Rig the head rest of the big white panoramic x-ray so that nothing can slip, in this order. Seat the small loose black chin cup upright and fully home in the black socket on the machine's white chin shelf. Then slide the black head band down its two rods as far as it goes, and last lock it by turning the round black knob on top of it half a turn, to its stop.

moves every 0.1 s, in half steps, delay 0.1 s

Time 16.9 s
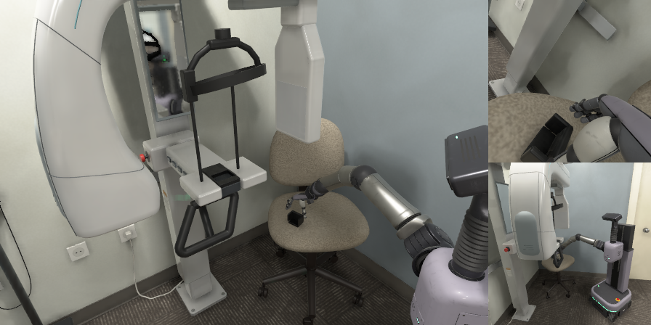C527 R549722548490599497428494569081t513490603i517589604m503589606r489590602e593638477

R479488476552500447500e418462432
R477492475553500444500e403482421
R477498475551502445500
R479502476551502445500
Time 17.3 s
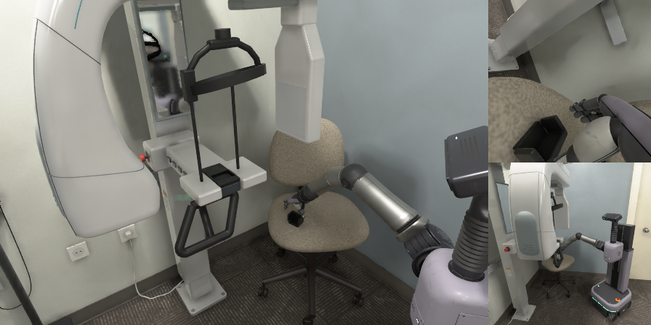C527 R547721545521594527427497568081t512490603i517589604m503589606r489590602e578633465

R480508478553502444500
R478508479552500447500
R474508478545500456500
R474506478534500467500
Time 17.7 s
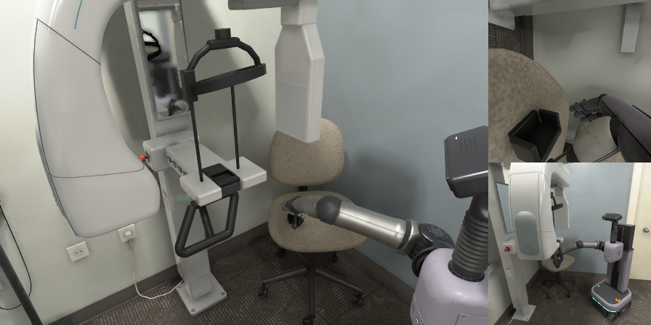C527 R545721543548571551427500568081t512490603i517589604m503589606r489590602e555656440

R482504483520500479500
R491502489511500489500
hold
hold
